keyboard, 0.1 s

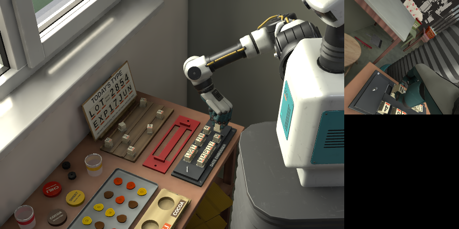R 149 1196 1280, -6 99 -14, 86 -2 -52, 7, tips 15 31 124, 15 60 125, 7 45 63, -10 43 56, -22 41 51. Base. Camera 1275, -1 67 74, 100 1 0

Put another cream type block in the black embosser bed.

> d1 f5 x7
